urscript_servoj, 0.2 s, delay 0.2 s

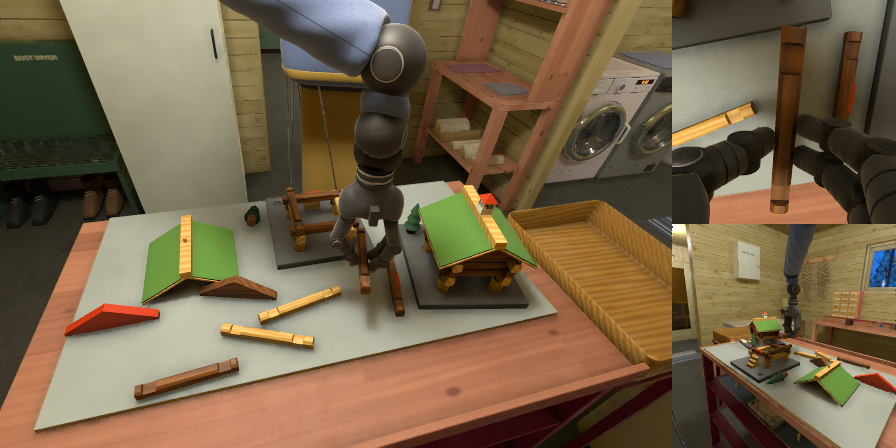R joints 98 10 -112 83 -70 9 71, 826 60 131, 1 0 -100, -4 100 0, 13, tips 0 -18 177, 15 18 178, -15 18 178. Torso joints 816. Base. Camera 1296 -7 617, -76 1 -65, -2 100 5
servoj([1.7064, 0.1819, -1.9489, 1.4538, -1.2272, 0.1600, 1.2338])
rq_move(233)
set_thumb([0.000, -0.018, 0.177])
set_index([0.015, 0.018, 0.178])
set_middle([-0.015, 0.018, 0.178])
set_torso([0.816])
set_base([0.000, 0.000, 0.0000])

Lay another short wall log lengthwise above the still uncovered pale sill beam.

servoj([1.7871, 0.2674, -1.9683, 1.7489, -1.1851, 0.1492, 1.3033])
rq_move(255)
set_thumb([0.000, -0.008, 0.173])
set_index([0.015, 0.012, 0.175])
set_middle([-0.015, 0.010, 0.176])
set_base([0.000, 0.000, 0.0003])
